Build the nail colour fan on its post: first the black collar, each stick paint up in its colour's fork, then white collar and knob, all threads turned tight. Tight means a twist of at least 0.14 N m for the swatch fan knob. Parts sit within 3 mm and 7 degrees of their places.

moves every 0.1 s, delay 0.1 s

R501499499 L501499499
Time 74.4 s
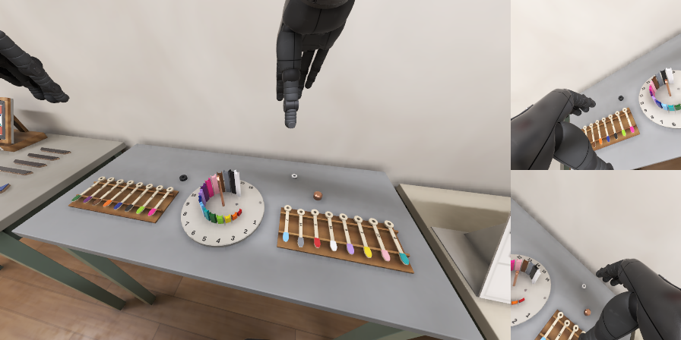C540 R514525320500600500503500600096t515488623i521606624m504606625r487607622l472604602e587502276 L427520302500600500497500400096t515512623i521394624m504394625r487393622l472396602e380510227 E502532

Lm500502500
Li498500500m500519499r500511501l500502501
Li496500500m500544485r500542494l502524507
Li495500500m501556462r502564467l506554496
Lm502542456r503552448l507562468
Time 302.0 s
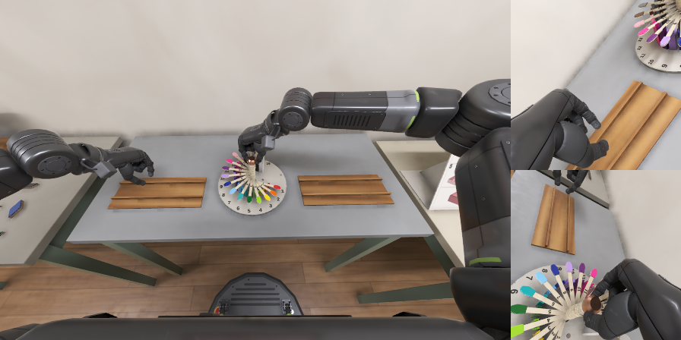C551 R499602343500600499413500550011t514529624i515564626m506545563r490542556l478541551e594539306 L418606328500600500466500406009t515470624i515436626m507457574r490460566l479461559e366553241 E500549

R502499499500531500500
R502499500501532500500t506522493r500501500
R502499500501532499500
R502498499500532499500e479491506
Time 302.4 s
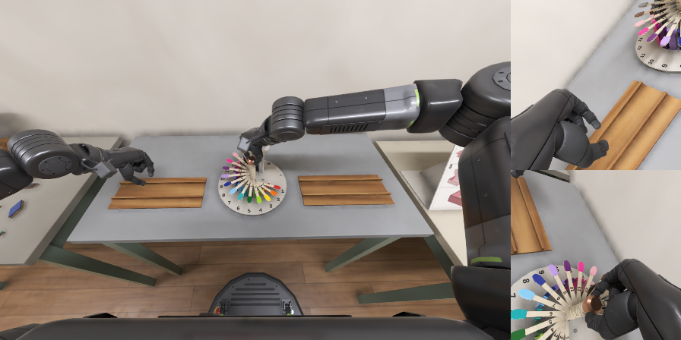C551 R499602343499600500441500580010t511529624i516563626m506545563r490543556l478541551e590535307 L419606328500600500466500406009t515470624i515436626m507457574r490460566l479461559e366553241 E500549

R502498499500526499500
R501499499500494500500t510522493
R502499499
Rt512523493
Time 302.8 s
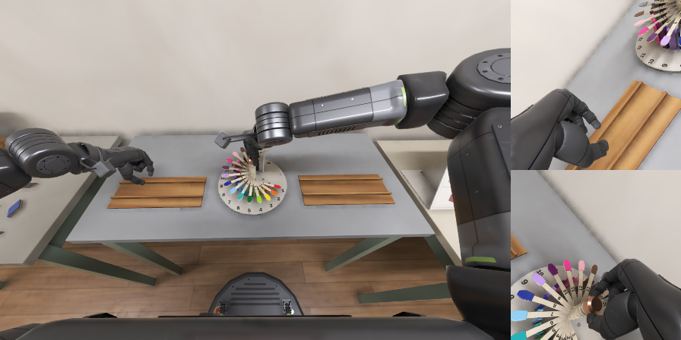C551 R499601343500600500463500593010t509528624i516562625m506545563r490543556l478541551e586533308 L419606328500600500466500406009t515470624i515436626m507457574r490460566l479461559e366553241 E500549

hold
hold
R501499499500506500500
R501499499500511500500
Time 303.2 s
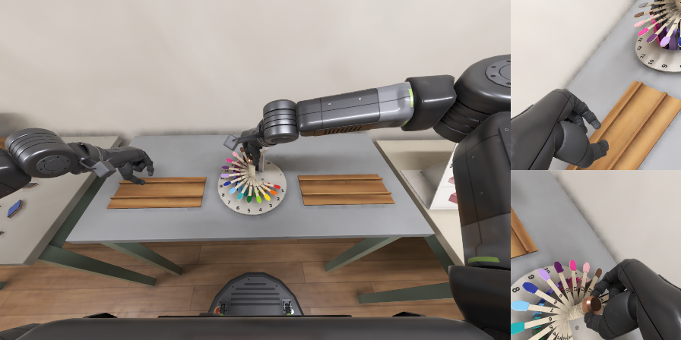C551 R499601343499600500453500589011t512528624i516563625m506545563r490543556l478541551e588534308 L418606328500600500466500406009t515470624i515436626m507457574r490460566l479461559e366553241 E500549

R501499498500510500500t510524492i503477491
hold
hold
R502499499
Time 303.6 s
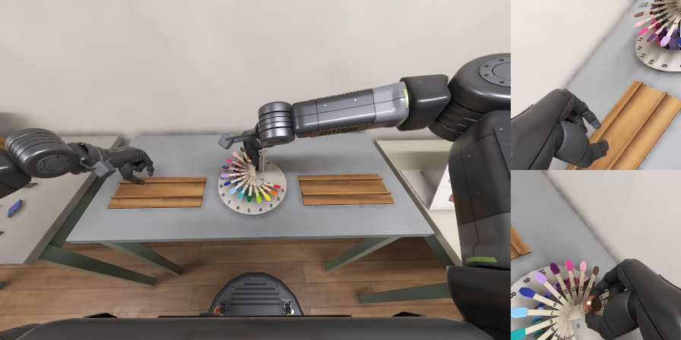C551 R499601343499600500463500593010t511528624i516563625m506545563r490543556l478541551e586534308 L419606328500600500466500406009t515470624i515436626m507457574r490460566l479461559e366553241 E500549

Rt513524492
Rt507512497i502488497
Rt499500500i500499500
Rt500499500i500501500
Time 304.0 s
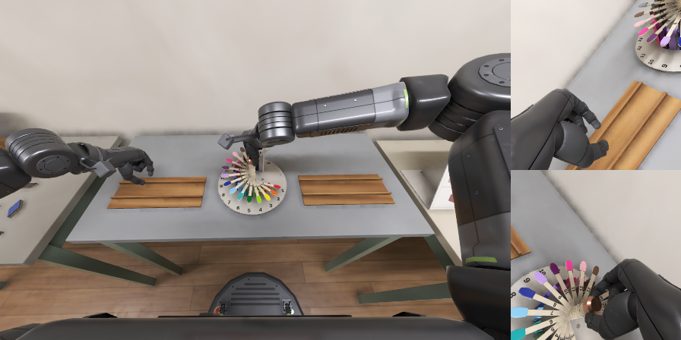C551 R499601343499600500463500593012t511527624i516564626m506545563r490543556l478541551e586534308 L419606328500600500466500406009t515470624i515436626m507457574r490460566l479461559e366553241 E500549

Rt500498500i500501500
Rt501498500i500501500
Rt500497500i499502500
Rt501493500i499509499m500499504r500498503l500499501
Rt502492500i499512499m500499506r500497504l500498505
Rt503494500i500508499m500498507r500498506
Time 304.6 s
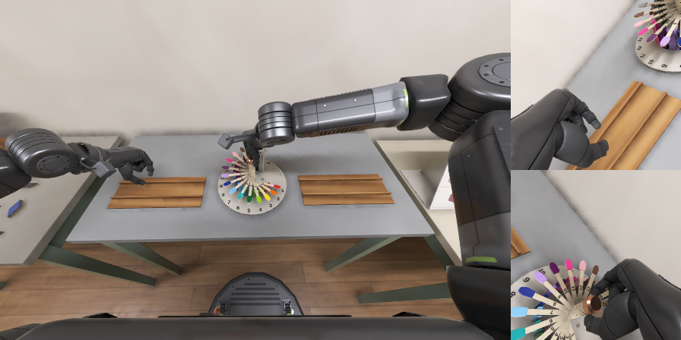C551 R499601343500600500463500593018t511523624i515568626m506545563r490543557l478541551e586534308 L418606328500600500466500406009t515470624i515436626m507457574r490460566l479461559e366553241 E500549

Ri500503500m500499507l500499503
Rm500500505l501500502
Rt501500500r500500502
R501497499m500500502r500500502l501500502
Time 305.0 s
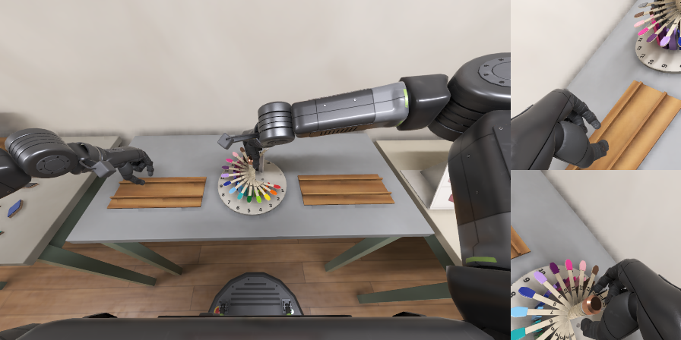C551 R499601343500600500463500593027t514518624i515576625m506543572r490541562l478539556e586534308 L418606328500600500466500406009t515470624i515436626m507457574r490460566l479461559e366553241 E500549

R501492499m500500501r500500502l500500502
R501486499r500500502
R501480499r500500502l500500502
R513479497
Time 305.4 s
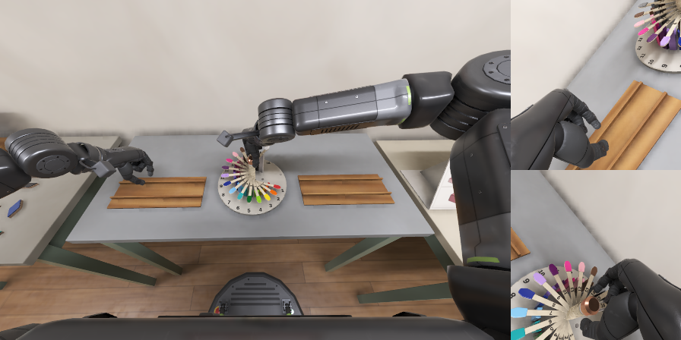C551 R499599343499600500463500593027t515518624i515576625m506543574r490541565l479539558e586532308 L418606328500600500466500406009t515470624i515436626m507457574r490460566l479461559e366553241 E500549

R534481494e532489483
R556487490
R567492488
R572496487
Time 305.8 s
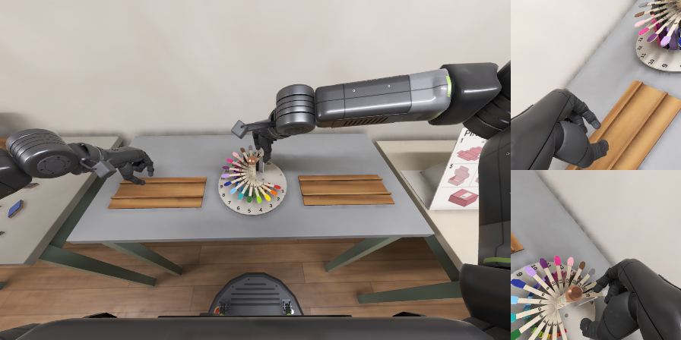C551 R510592341500600500463500593027t515518624i515576625m506543574r490541566l479539560e597529302 L419606328500600500466500406009t515470624i515436626m507457574r490460566l479461559e366553241 E500549

R571498487500500499500e559510453
R570499487e553510448
R570499487e549514443
R570500488e544520440
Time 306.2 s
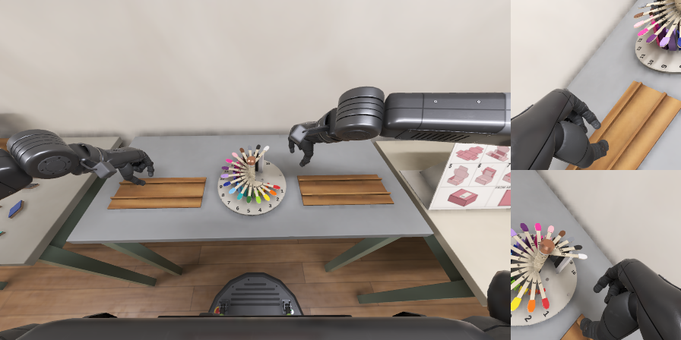C551 R536592337500600501463499593027t515518624i515576625m506543574r490541566l479539560e619533285 L418606328500600500466500406009t515470624i515436626m507457574r490460566l479461559e365553241 E500549

R567502488e537523440
R556507491
R535511494
R515511498
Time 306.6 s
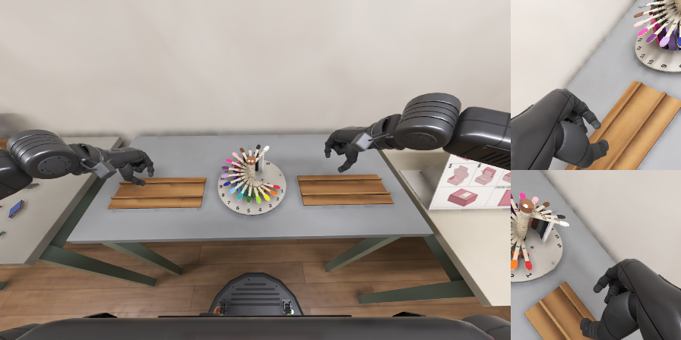C551 R562593333500600501463499593027t515518624i515576625m506543574r490541566l479539560e634542262 L418606328500600500466500406009t515470624i515436626m507457574r490460566l479461559e365553241 E500549

R504507500
hold
hold
hold
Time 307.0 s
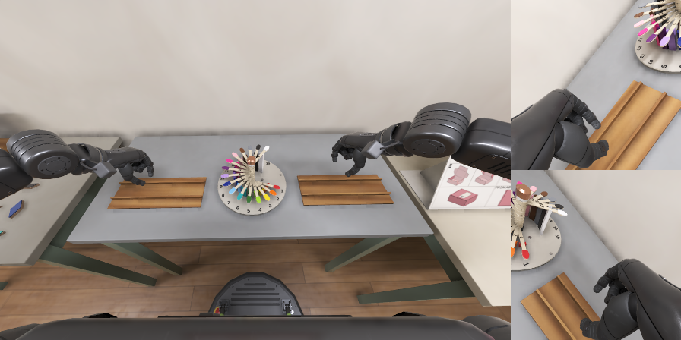C551 R566596332500600500463500593027t515518624i515576625m506543574r490541566l479539560e636544259 L418606328500600500466500406009t515470624i515436626m507457574r490460566l479461559e365553241 E500549

hold
hold
R500500501
R499500502
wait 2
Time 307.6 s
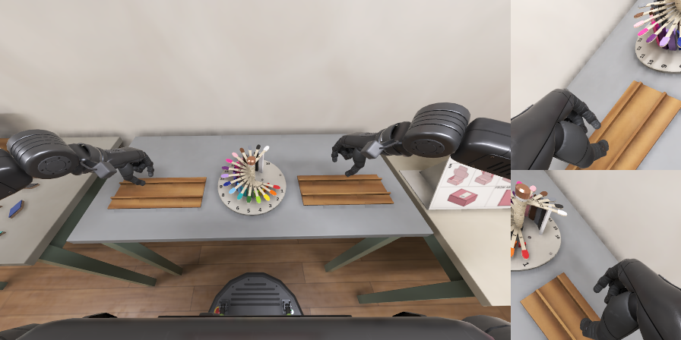C551 R566596332500600500463500593027t515518624i515576625m506543574r490541566l479539560e636544259 L418606328500600500466500406009t515470624i515436626m507457574r490460566l479461559e365553241 E500549

hold
hold
hold
hold
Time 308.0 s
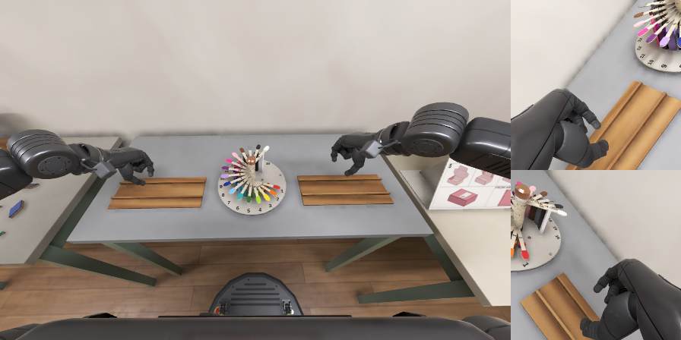C551 R565596332500600500463500593027t515518624i515576625m506543574r490541566l479539560e636544260 L418606328500600500466500406009t515470624i515436626m507457574r490460566l479461559e365553241 E500549

hold
hold
hold
hold
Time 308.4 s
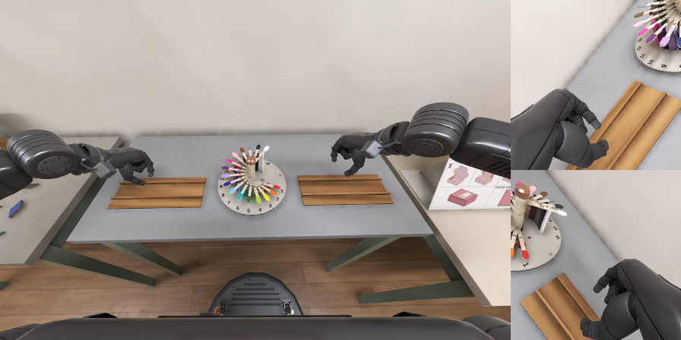C551 R565596332500600500463500593027t515518624i515576625m506543574r490541566l479539560e636544260 L418606328500600500466500406009t515470624i515436626m507457574r490460566l479461559e365553241 E500549

done
